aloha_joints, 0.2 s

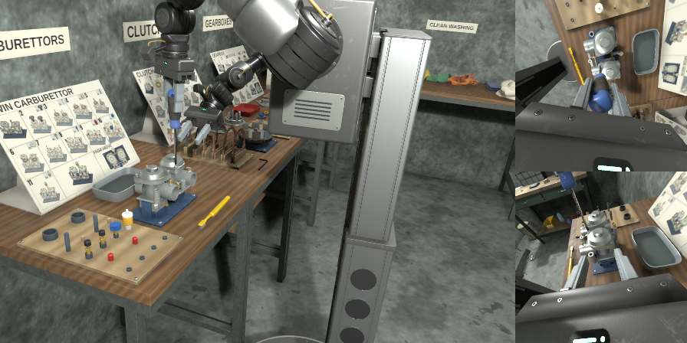R joints 62 59 -98 120 -12 8 -126, 418 -130 1008, 13 90 -42, 99 -15 0, 48. L joints 129 -5 -119 114 -48 23 -97, 409 6 1140, 2 4 -100, 82 -57 0, 33. Torso joints 851. Base. Camera -19 987 1428, 18 -90 -40, -97 -23 6
[2.243, -0.092, -2.085, 1.990, -0.834, 0.397, -1.696, 0.30, 1.075, 1.023, -1.710, 2.088, -0.208, 0.137, -2.202, 0.43, 0.851, 0.000, 0.000, 0.000]

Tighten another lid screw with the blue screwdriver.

[2.211, -0.077, -2.049, 1.977, -0.888, 0.413, -1.205, 0.00, 1.075, 1.023, -1.710, 2.087, -0.208, 0.137, -2.203, 0.43, 0.851, 0.000, 0.000, 0.000]
